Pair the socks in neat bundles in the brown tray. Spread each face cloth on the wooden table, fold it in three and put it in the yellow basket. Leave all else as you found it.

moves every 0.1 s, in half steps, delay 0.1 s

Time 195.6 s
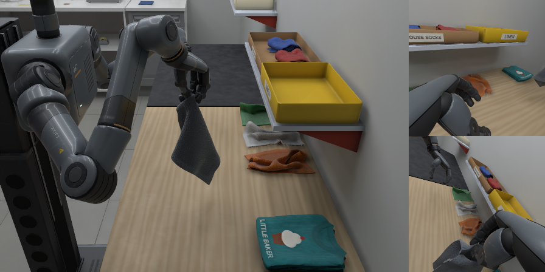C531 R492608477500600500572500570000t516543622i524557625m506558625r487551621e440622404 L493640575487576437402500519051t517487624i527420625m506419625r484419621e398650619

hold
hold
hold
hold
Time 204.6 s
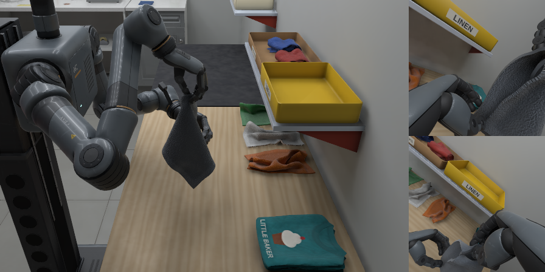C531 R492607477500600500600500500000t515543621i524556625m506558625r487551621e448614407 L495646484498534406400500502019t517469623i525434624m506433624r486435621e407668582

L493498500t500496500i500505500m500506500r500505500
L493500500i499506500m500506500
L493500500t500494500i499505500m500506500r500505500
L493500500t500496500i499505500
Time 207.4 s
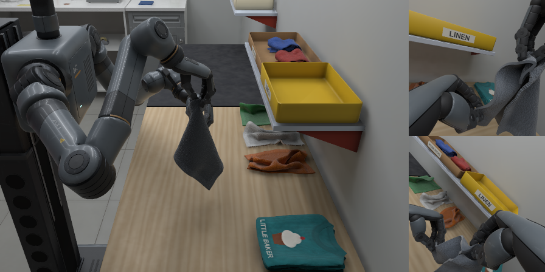C531 R498612480506600502596494528000t515543621i524557625m506558625r487551621e441615402 L498642499496563423401506510000t517457622i524444624m506446624r487450621e421661595

R516514505502480496500 L518488529524506492500
R515514504501482494500e493526507 L517486527524506492500
R518514504499482496500e496526508 L517486527526506491500
R519514506500482497500e496518505 L519488526523504491500m500510495
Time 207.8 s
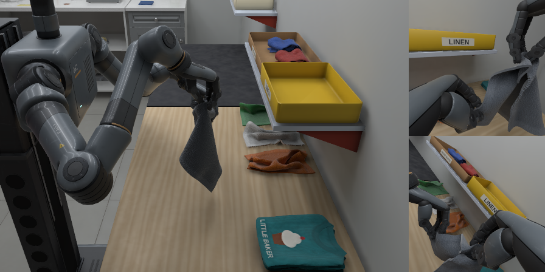C531 R501615481509600504591491541000t515543621i524557625m506558625r487551621e439619402 L502640505497577436402509515000t517457622i524444624m506446624r487450621e430655600

R518516504499482496500 L520488525523504491500
R518516504499484496500i498478490 L519488523525504490500
R520516503498484494500 L519486523525506490500
R520518503498484494500r500499500 L519486523525506490500
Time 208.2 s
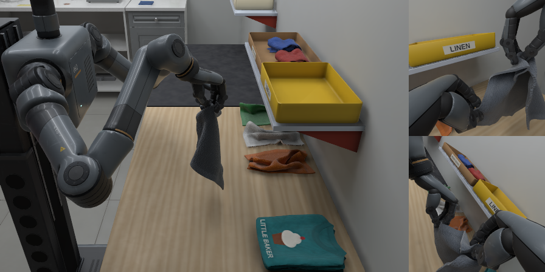C531 R506618482511599504585488552000t515543622i524557625m506558625r487551621e439622403 L506637511501587450403513520000t517457622i524444624m506447624r487450621e437649603

R521518505495484494500 L519486523523504488500
R521518505495484494500 L519486523522504489500
R521518505495484494500 L520486520522504489500
R521518505496486491500 L520486520522502486500
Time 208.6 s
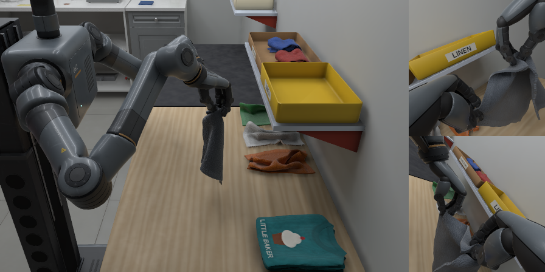C531 R511623483516599503576486564000t515543622i524557625m506557625r487550621e438624404 L512634517508594468405517527000t517457622i524444624m506447623r487450621e444641606

R521518505496486491500 L521486519522504486500
R520520503494486492500 L521486519521504488500
R521520502494488492500 L522488516521502488500
R522518504496488491500 L522488516519502486500
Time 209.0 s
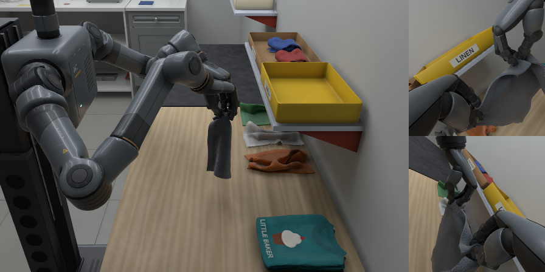C531 R516627484522598501568484571000t516543622i524557625m506557625r487550621e438625405 L516632522516597483408521532000t517457622i524444624m506447623r487450621e447635607

R518516501496490491500 L518488514516502488500
R513512501495492494500 L511492509511502492500
L506494505506502495500
R502502499 L502498503
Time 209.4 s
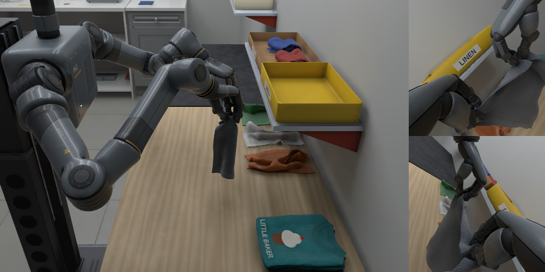C531 R519630484526597500563483576000t516543622i524557625m506558625r487550621e438626405 L519630524523597491410524535000t517457622i524444625m506447624r487450621e449633608

hold
hold
hold
hold
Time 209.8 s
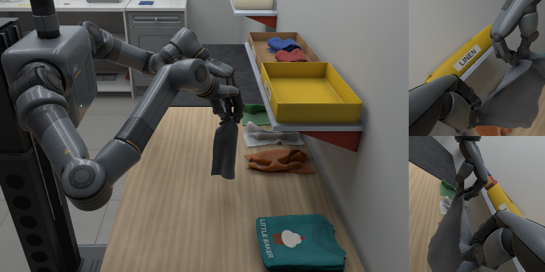C531 R519630484526596500563483576000t516543622i524557625m506558625r487550621e439626405 L520630524523597491410524536000t517457622i524444625m506447624r487450621e449632608

hold
hold
hold
hold
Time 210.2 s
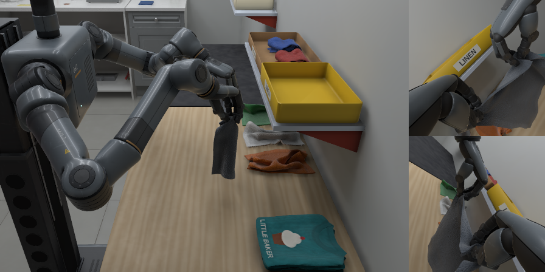C531 R519630484526596500563483576000t516543622i524557625m506558625r487550621e439626405 L520630524523597491410524536000t517457622i524444625m506447624r487450621e449632608

hold
hold
hold
hold
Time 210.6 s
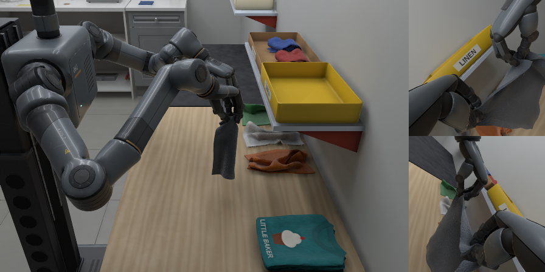C531 R519630484526596500563483576000t516543622i524557625m506558625r487550621e439626405 L520630524523597491410524536000t517457622i524444625m506447624r487450621e449632608

hold
hold
hold
hold
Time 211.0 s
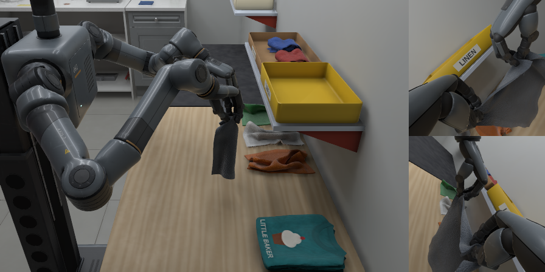C531 R519630484526596500563483576000t516543622i524557625m506558625r487550621e439626405 L520630524523597491410524536000t517457622i524444625m506447624r487450621e449632608

hold
hold
hold
hold
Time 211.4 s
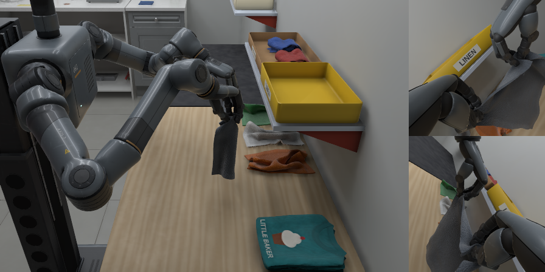C531 R519630484526596500563483576000t516543622i524557625m506558625r487550621e439626405 L520630524523597491410524536000t517457622i524444625m506447624r487450621e449632608

hold
hold
hold
hold
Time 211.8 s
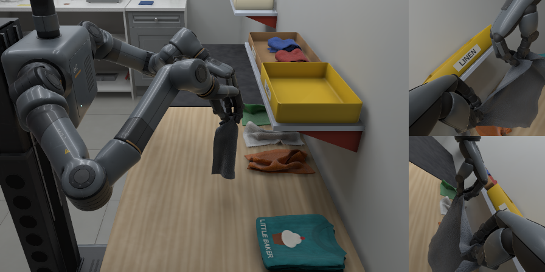C531 R519630484526596500563483576000t516543622i524557625m506558625r487550621e439626405 L520630524523597491410524536000t517457622i524444625m506447624r487450621e449632608

hold
hold
hold
hold
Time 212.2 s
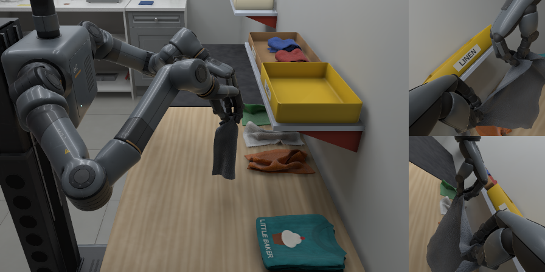C531 R519630484526596500563483576000t516543622i524557625m506558625r487550621e439626405 L520630524523597491410524536000t517457622i524444625m506447624r487450621e449632608

hold
hold
hold
hold
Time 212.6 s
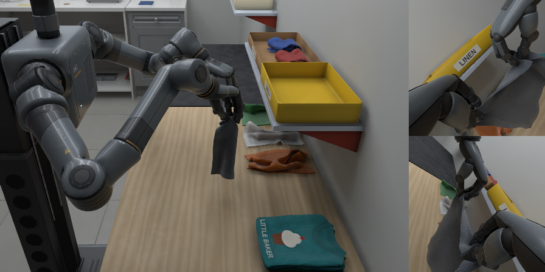C531 R519630484526596500563483576000t516543622i524557625m506558625r487550621e439626405 L520630524523597491410524536000t517457622i524444625m506447624r487450621e449632608

hold
hold
hold
hold
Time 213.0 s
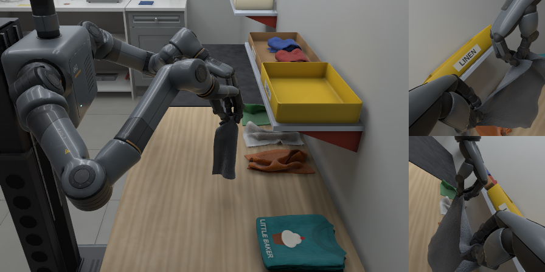C531 R519630484526596500563483576000t516543622i524557625m506558625r487550621e439626405 L520630524523597491410524536000t517457622i524444625m506447624r487450621e449632608

hold
hold
hold
hold
hold
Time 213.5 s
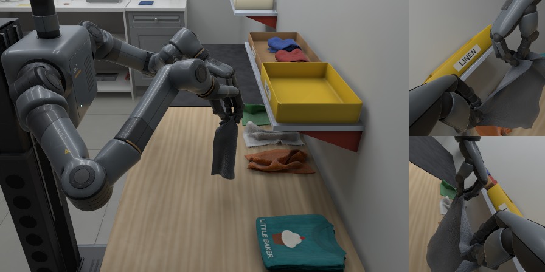C531 R519630484526596500563483576000t516543622i524557625m506558625r487550621e439626405 L520630524523597491410524536000t517457622i524444625m506447624r487450621e449632608

hold
hold
hold
R504504485500498500500 L502506489502498499500
R507512473497496500500 L507514475
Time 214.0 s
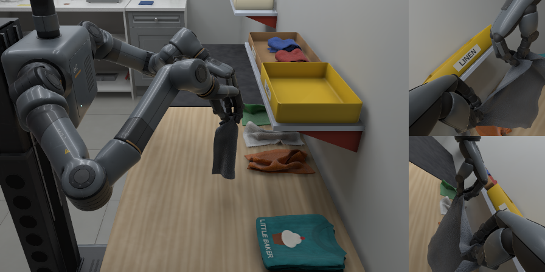C531 R519630484526596500563483576000t516543622i524557625m506558625r487550621e438626405 L520630524523597492410525535000t517457622i524444625m506447624r487450621e450632607

R512522462497494500500 L512524462504498499500
R516526454497492500500 L514528455506498498500
R516530454497490502500 L514530455506498498500
R513530461497490502500 L513530461505500496500
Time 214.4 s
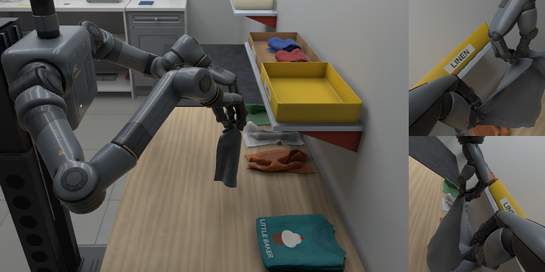C531 R522635476527596500558484580000t516543622i524557625m506558625r487550621e434626402 L523635516524597495410524535000t517457622i524444624m506447624r487450621e454633600

R512528469496490501500 L511530467503500498500
R511528475496490501500 L508530474503498498500e509500481
R508526480497490500500 L506530478
R507528485497490500500 L505530484502500499500
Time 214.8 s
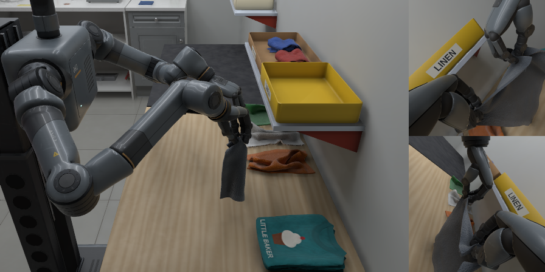C531 R524641470526597500552487584000t516543622i524557625m506558625r487550621e432626401 L525641509526597499410525535000t517457622i524444624m506447623r487450621e456634596

R504528492497490500500t506531483 L501530492
R502528499497490500500 L500528497
R497526507496490501500 L497528507500500500500
R498526514496490501500 L498528514
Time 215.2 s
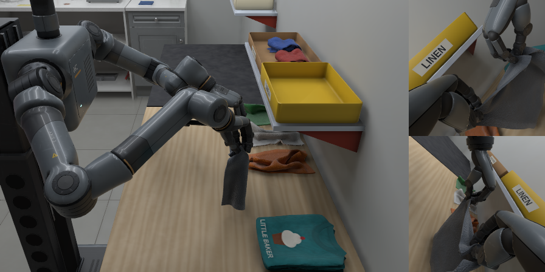C531 R525647469526597500545488588000t516543622i524557625m506558625r487550621e431627401 L526647508526597499410524535000t517457622i524444624m506447623r487450621e454636595

R498526521497490500500 L498528521
R496526525497490500500 L497528527
R496526528497492500500 L494526529
R496526528497492500500 L494524529
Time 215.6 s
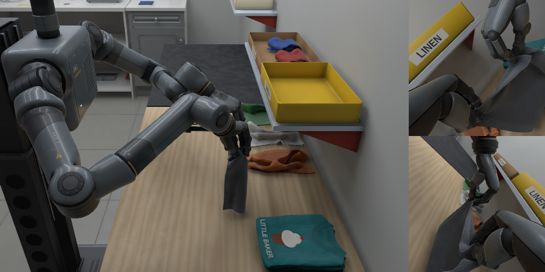C531 R524653473526597499539490592000t516543622i524557625m506558625r487550621e433629404 L525653512526597500410525535000t517457622i524444624m506447623r487450621e450638600

R494524526498494501500 L494524529
R493524525498494501500 L492524526
R488522524 L488522524
R480520524499496498500 L483520525
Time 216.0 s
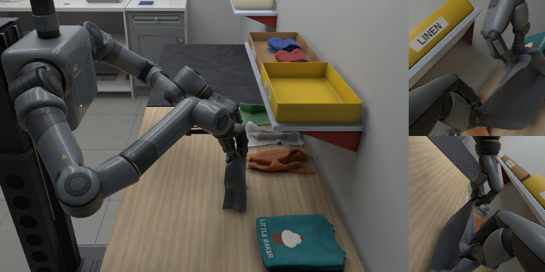C531 R523659479526597499534492594000t516543622i524557625m506558625r487550621e434632406 L524659518526597499410525535000t517457622i524444624m506447623r487450621e445640605

R475520523 L476520525
R469520522500496500500 L469520522
R467520519 L465520520e473502527
R466522517 L466522517
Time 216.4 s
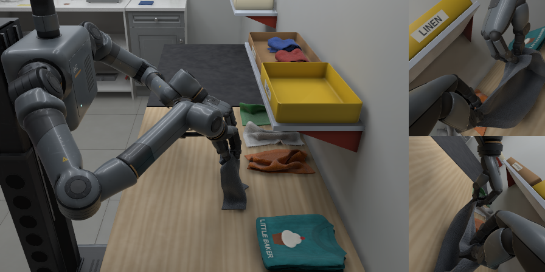C531 R519662483526597499532492594000t516543622i524557625m506558625r487550621e432634406 L519662522526596499410525535000t517457622i524444624m506447623r487450621e440641609

R468522511 L467522512
R467524506 L467522506
R468524504 L467524506501500502500
R468526504498500501500 L466526505
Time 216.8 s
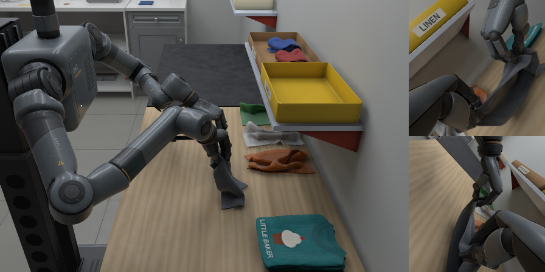C531 R510668486526597500532492594000t516543622i524557625m506558625r487550621e426637405 L511668525526597500410525535000t517457622i524444624m506447623r487450621e433643613

R466526505500500503500 L466526505500500503500
R465526503 L465526503
R464526501500502503500 L464526501500500503500
R462528503501502504500 L462526503501500504500
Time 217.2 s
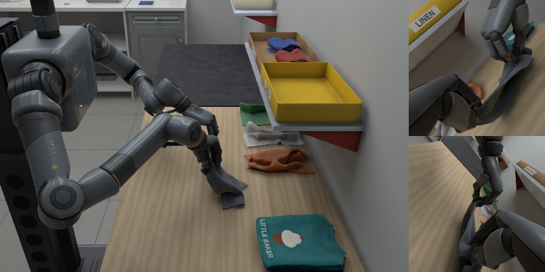C531 R504673487525597500532492594000t516543622i524557625m506558625r487550621e422638404 L505673526525597499409523535000t517457622i524444624m506447623r487450621e429645615

R462528503501502504500 L462528503501500504500
R464528501501502504500 L462528503501500504500e479504508
R468524501500502503500 L470522502e483502507
R477516499500502503500 L478516501500500503500e488502504
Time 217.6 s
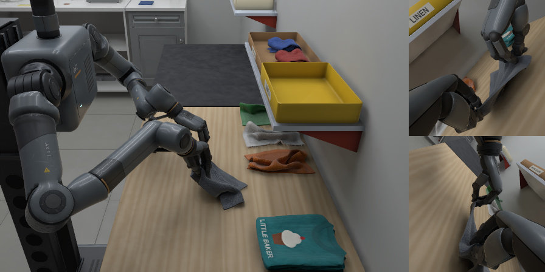C531 R495679487522598500534493594000t516543622i524557625m506558625r487550621e415640403 L496679526522598500409520535000t517457622i524444624m506447623r487450621e423647617

R488508501 L488510501
L496504501
hold
hold
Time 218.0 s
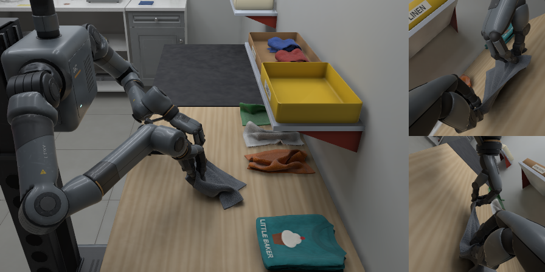C531 R493681488521598499535493593000t516543622i524557625m506558625r487550621e414641403 L493681527521598499409520535000t517457622i524444624m506447623r487450621e422647617

hold
R494500499501504502500 L500500500
R490500500501508502500 L499502498500504500500
R483500500501510504500 L497506500499506498500
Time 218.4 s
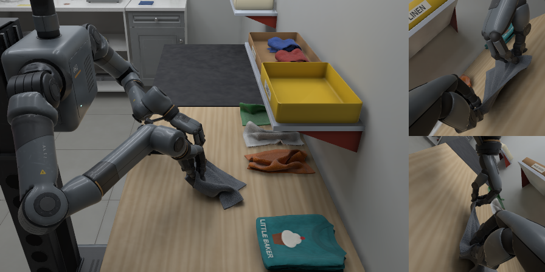C531 R492681487520598499538493592000t516543622i524557625m506558625r487550621e412641403 L493681526521598499409520536000t517457622i524444624m506447624r487450621e422647617

R477502502500512507500 L496506498499508498500
R477502502500514507500 L496508498497508500500
R477504502500516507500 L496508498496508498500
R480502502502514506500 L496508501496508498500
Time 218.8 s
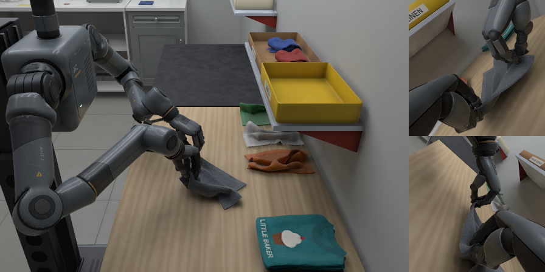C531 R488681488515599498546495589000t516543622i524557625m506558625r487550621e410643403 L493683526521598497411521541000t516457622i524444624m506447624r487450621e421646618

R478504501502514506500 L494508499497508500500
R478504501502514506500 L496508498497508500500
R480506502502514506500 L496510498496508498500
R482506503502516506500 L494510499496506498500
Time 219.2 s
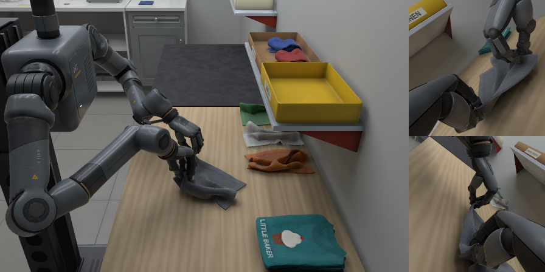C531 R482682488510599498556496583000t516543622i524557625m506558625r487550621e404645404 L492685525522597493414523546000t516457622i524444624m506447624r487450621e418645620

R482508503502516506500 L494508499496506498500
R484510502501514504500 L494508499496506498500
R483512500501514504500 L494510499496506498500
R483514500502514506500 L493512497496506498500
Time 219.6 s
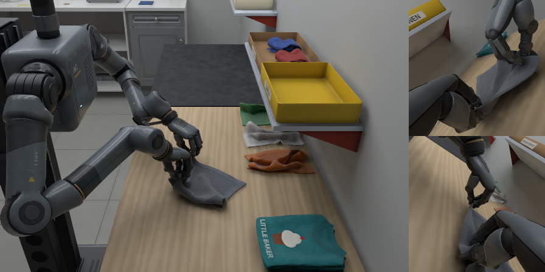C531 R479684488507600498564497577000t516543622i524557625m506558625r487550621e401647406 L491687525523597489416526549000t516457622i524444624m506447624r487450621e417644621

R484518502502514506500 L492510499498506497500
R487520502502514506500 L492512499495506496500
R487520502502514506500 L493512500495506496500
R488516501501510504500 L494508499496506498500
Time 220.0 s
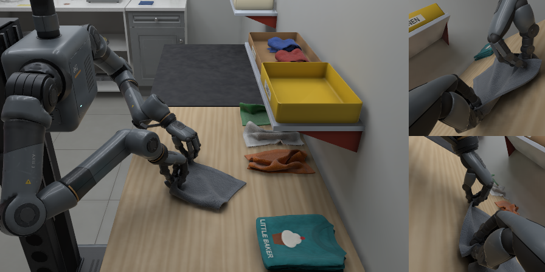C531 R475689489501600499573499568000t515543622i524557625m506558625r487550621e395651409 L489689525525596485420530552000t516457622i524444624m506447624r487450621e413644623

R491512501501508502500 L494506499
L497504500
L500502500499500498500
R500500500
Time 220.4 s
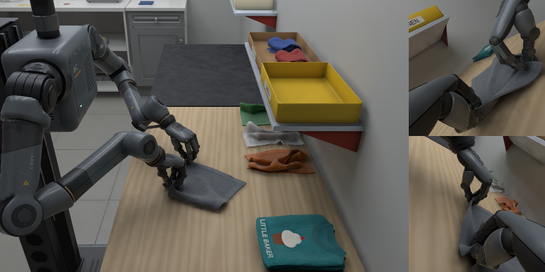C531 R474690489501600500575500566000t515543622i524557625m506558625r487550621e393651410 L488690524526595483421531553000t516457622i524444624m506447624r487450621e412645623

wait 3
Rm500487494
Rt505523489i499484493m500490496r500502500
R499500498t503506498i499494497m500496498r499506500
R497500500501500502500t501490502i500504500m500504500r499511500
R497500500t501492502i500501500m500500499r499506500 L500498500
R499500498t502486502i501507500m500506500r499508500
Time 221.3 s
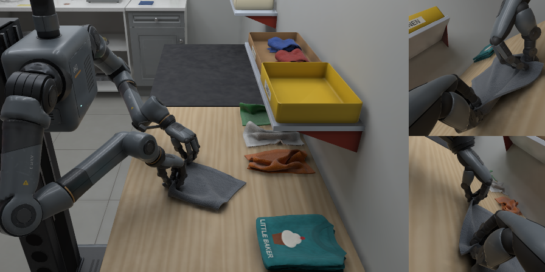C531 R474690489500600500575500566004t516539623i525559625m506560625r486558621e393651410 L488690524526595483421531553000t516457622i524444624m506447624r487450621e412645623

Rt501494501i500502500m500502500r500502500
R499498498t500492500i501507500m500507500r499507500 L500500500500502500500
R498498497t500500499i500501500m500501500r500502500 L500498500
Rt500495500i501506500m500506500r499507500
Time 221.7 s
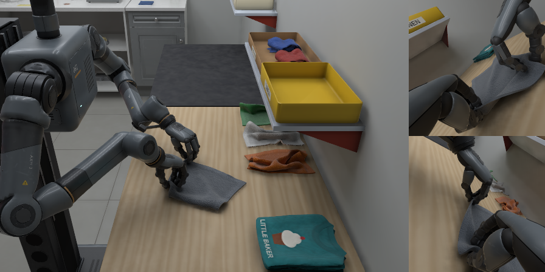C531 R474690489500600500575500566019t517529624i525564625m506564625r486564621e393651409 L489690524526595483421531553000t516456622i524444624m506447624r487450621e412644623

R500498497t500499500i500501500m500501500r500502500 L500498500
R499496496t500493500i501507500m500507500r499507500 L500496500
R498492494501500502500t500494500 L503494500
R499480491504502505500 L507484500501498502500
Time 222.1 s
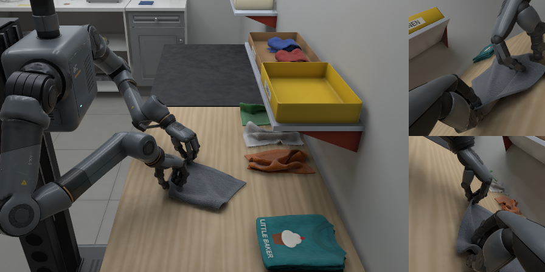C531 R473690488500600500575500566025t517526624i525567625m506567625r486568621e393650409 L489690524526595483421531553000t516456622i524444624m506447624r487450621e412644623

R499466486507504507500t500499500i500501500m500501500r500501500 L509476499502496503500
R501458482510506507500t500497500i500503500m500503500r500503500e494494495 L512470499504494505500
R501458482510508507500e468540551 L512468499504494505500e530484503
R501460482510508507500e446588626 L512466499504496505500
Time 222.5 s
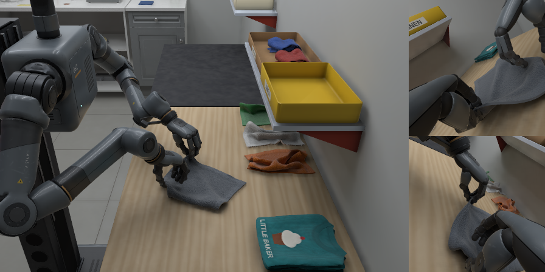C531 R473683485496600505577500564034t517522624i526572625m506572625r485572621e392649407 L490685524524596485419529552000t516456622i524444624m506447624r487450621e416643623

R501466477510508510500e451594671 L511464502502494506500
R502470472511508512500e475568659 L513462501504494505500
R505474466513510511500e499534604 L516460498504492505500
R508476457514512512500e513518552 L518454494505492504500
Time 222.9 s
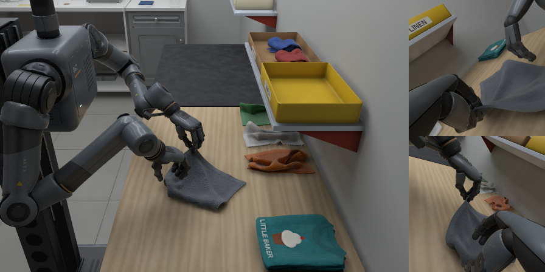C531 R473675480489598516581500558039t517519624i526574625m506574625r485575621e383666441 L493676524521597488416524548000t516456622i524444624m506447624r487450621e424639623

R510476453515514511500 L517452493506490505500
R514476451518516511500 L515448494506490505500
R516478451518518511500e517498483 L515448497506488505500
R518478453518518511500e514496472 L515446497508488504500
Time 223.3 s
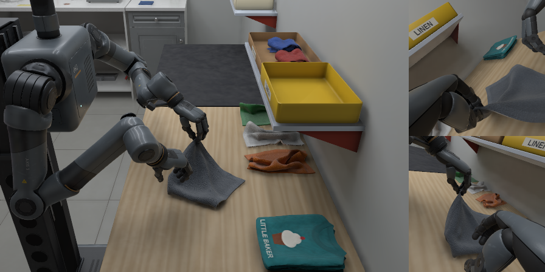C531 R476670470483594530587500549039t517519624i526574625m506574625r485575621e387667442 L497666523518598494412519543000t516456622i524444624m506447624r487450621e432637619

R518480453520518510500e517498485 L513446493508490504500
R517482458521518509500 L511446492506490505500
R516482468520516508500e516502501 L511446495506490505500
R515482477520516508500e509498486 L506446495506490505500
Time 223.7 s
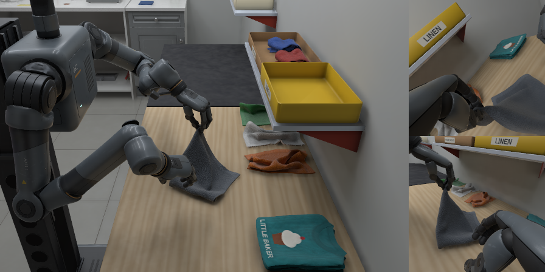C531 R479665461482587546593500537039t517519624i526574625m506574625r485575621e390667441 L499654522514599500408514536000t516456622i524444624m506447624r487450621e442635614

R515482487519516506500e504496482 L505446496506490505500
R516484491519514506500 L502446496506492505500
R514484495519514506500 L501446494505494504500
R513484498519514506500e503502508 L499448496505494504500
